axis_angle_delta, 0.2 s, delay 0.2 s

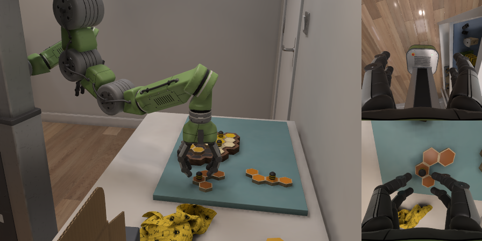R 12 -622 71, 0 0 -100, 41 -91 0, 40, tips 18 -28 147, 18 28 147, -18 28 146, -18 -28 146. L 389 17 97, 0 0 -100, 0 -100 0, 126, tips 18 74 147, 18 -74 147, -18 -74 147, -18 74 147. Base. Camera -837 -947 579, 85 38 -37, 41 -91 0

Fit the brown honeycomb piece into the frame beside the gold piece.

right position: 0.0 0.0 -0.7; gripper: 3.2; thumb: 0.0 0.6 0.0; index: 0.0 -0.5 0.0; middle: 0.0 -0.5 0.0; ring: 0.0 0.5 0.0
left position: 0.0 0.0 0.0; rotation: -0.90 -0.44 -0.02 0.1
